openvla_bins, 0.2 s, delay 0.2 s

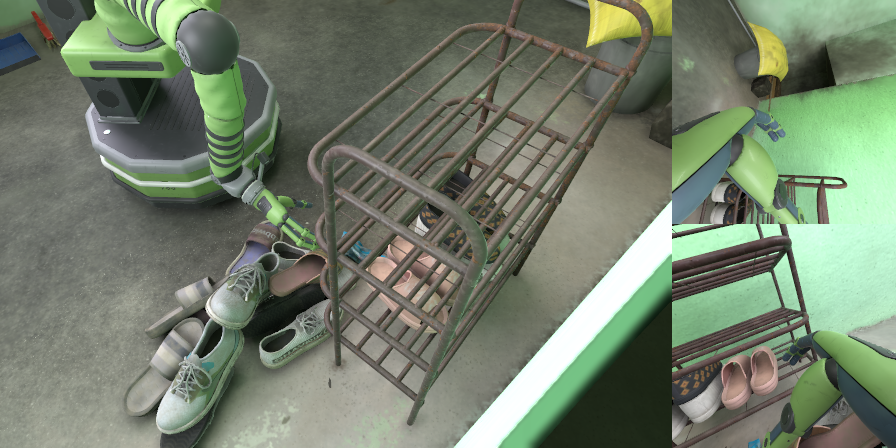R -56 -3 1143, 79 29 54, 23 67 -71, 118, tips 15 -28 141, 23 110 144, 6 110 144. L 101 -655 1127, 51 57 -65, -83 10 -55, 118, tips 15 27 141, 23 -110 144, 6 -110 144. Camera 1217, -2 -60 -80

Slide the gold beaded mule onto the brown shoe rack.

129 142 149 126 115 129 255 128 128 128 128 128 128 128 128 128 128 128 128 128 128 128 255 128 128 128 128 128 128 128 128 128
